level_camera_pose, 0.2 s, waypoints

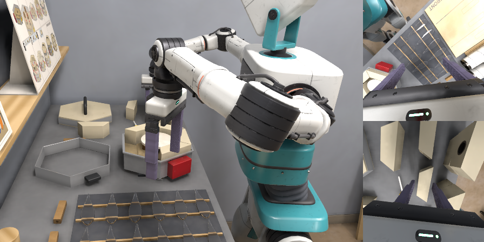R -74 576 1391, 0 100 0, 99 0 10, 58. L -13 416 717, 0 100 0, -36 0 -93, 128. Base. Camera 1493, 3 40 92, 100 -7 0
R481644598500600500599500510058 L497604429500600500464500407128 B500500500

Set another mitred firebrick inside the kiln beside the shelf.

R481644598500600500599500510018 L497604429500600501464500407128
